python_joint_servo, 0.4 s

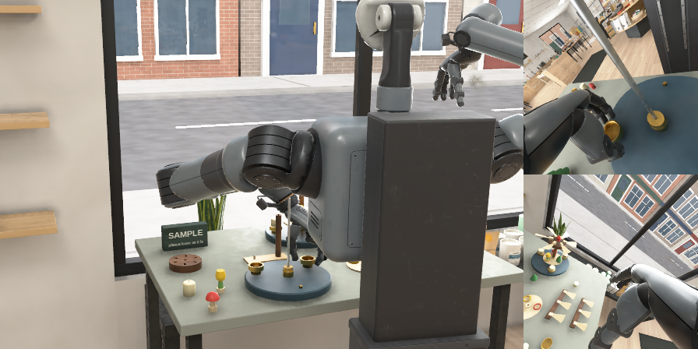R joints 36 110 -2 122 102 -77 41, 493 -323 454, 0 0 -100, 100 0 0, 96, tips 17 -13 122, 29 106 123, 6 107 125, -18 107 121. L joints 53 47 -61 100 102 -71 -68, 481 47 48, 0 0 -100, 51 86 0, 47, tips 16 -15 124, 26 -78 124, 6 -79 124, -13 -41 61. Torso joints 675. Base. Camera -1096 447 670, 96 -17 -24, -17 -98 1
right.servo_j([0.626, 1.928, -0.040, 2.133, 1.781, -1.347, 0.715])
right.gripper.move(0.096)
right.move_thumb(0.017, -0.013, 0.122)
right.move_index(0.029, 0.106, 0.123)
right.move_middle(0.006, 0.107, 0.125)
right.move_ring(-0.018, 0.107, 0.121)
left.servo_j([0.927, 0.816, -1.062, 1.739, 1.786, -1.247, -1.180])
left.gripper.move(0.047)
left.move_thumb(0.016, -0.015, 0.124)
left.move_index(0.026, -0.078, 0.124)
left.move_middle(0.006, -0.079, 0.124)
left.move_ring(-0.013, -0.041, 0.061)
torso.move(0.675)
base.move(0.000, 0.000, 0.000)

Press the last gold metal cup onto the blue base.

right.servo_j([0.619, 1.964, -0.047, 2.133, 1.806, -1.317, 0.706])
left.servo_j([0.950, 0.832, -1.035, 1.775, 1.804, -1.269, -1.136])
left.gripper.move(0.057)
left.move_thumb(0.016, -0.010, 0.124)
left.move_index(0.026, -0.083, 0.124)
left.move_middle(0.006, -0.083, 0.124)
left.move_ring(-0.013, -0.040, 0.066)
